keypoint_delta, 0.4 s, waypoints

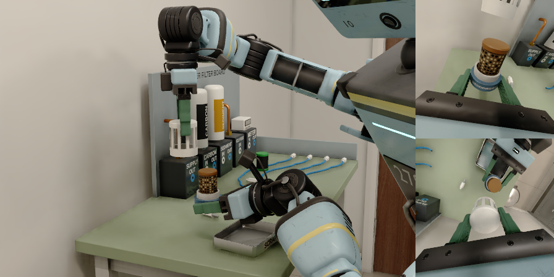R -52 178 1008, 1 100 0, 14 0 -99, 56. L -2 334 974, -77 28 58, 60 -1 80, 57. Base. Camera 412, 0 20 98, 100 1 0

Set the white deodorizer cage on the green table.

R469527523554500475445501526 L500500500494500492506499508 B500500500
